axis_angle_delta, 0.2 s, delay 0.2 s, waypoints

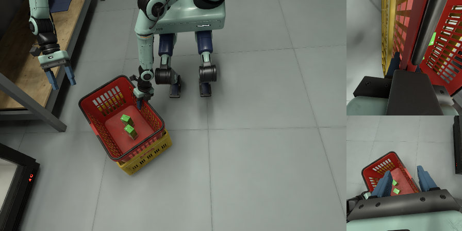R 352 -467 551, 68 18 -71, 26 -97 0, 62. L 255 -246 215, 25 -30 -92, 57 -72 39, 24. Camera 862 75 1191, -48 -13 -87, -4 99 -13

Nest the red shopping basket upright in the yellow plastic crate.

right position: 0.0 0.0 0.0
left position: 0.1 -0.1 0.0; gripper: 6.4
